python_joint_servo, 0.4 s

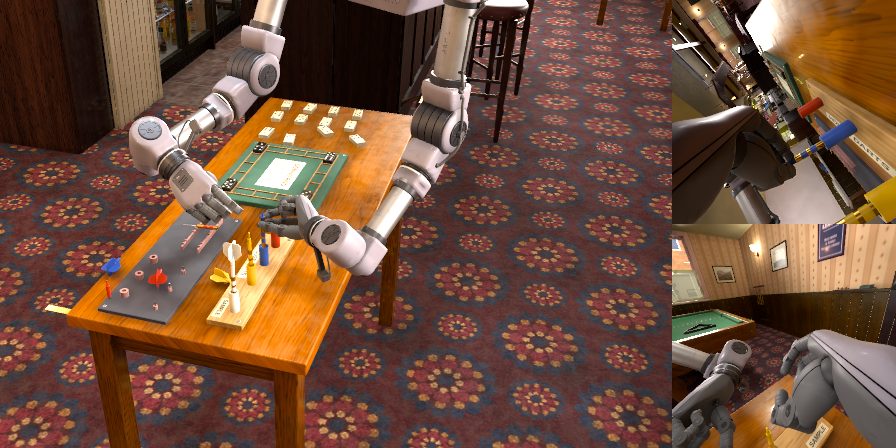R joints 19 -3 57 -122 89 125, 424 19 193, -54 45 -71, 50 85 16, 10, tips 15 29 109, 22 64 109, 5 43 74, -11 40 66, -27 38 59. L joints -2 -2 53 -104 91 -36, 318 -21 108, 47 -87 -15, 88 47 4, 2, tips 15 -36 124, 21 -53 126, 5 -53 125, -12 -43 55, -28 -40 50. Torso joints 657. Base. Camera 1218 1005 940, -63 -58 -52, -69 73 2
right.servo_j([0.335, -0.056, 0.991, -2.127, 1.554, 2.187])
right.gripper.move(0.010)
right.move_thumb(0.015, 0.029, 0.109)
right.move_index(0.022, 0.064, 0.109)
right.move_middle(0.005, 0.043, 0.074)
right.move_ring(-0.011, 0.040, 0.066)
right.move_little(-0.027, 0.038, 0.059)
left.servo_j([-0.031, -0.026, 0.928, -1.807, 1.589, -0.624])
left.gripper.move(0.002)
left.move_thumb(0.015, -0.036, 0.124)
left.move_index(0.021, -0.053, 0.126)
left.move_middle(0.005, -0.053, 0.125)
left.move_ring(-0.012, -0.043, 0.055)
left.move_little(-0.028, -0.040, 0.050)
torso.move(0.657)
base.move(0.000, 0.000, 0.000)

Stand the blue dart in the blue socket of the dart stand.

right.move_index(0.023, 0.064, 0.109)
right.move_ring(-0.012, 0.040, 0.065)
left.servo_j([-0.018, -0.026, 0.886, -1.809, 1.580, -0.651])
left.gripper.move(0.000)
left.move_thumb(0.017, -0.053, 0.118)
left.move_index(0.020, -0.042, 0.122)
left.move_middle(0.005, -0.047, 0.122)
left.move_ring(-0.012, -0.043, 0.056)
left.move_little(-0.027, -0.040, 0.051)
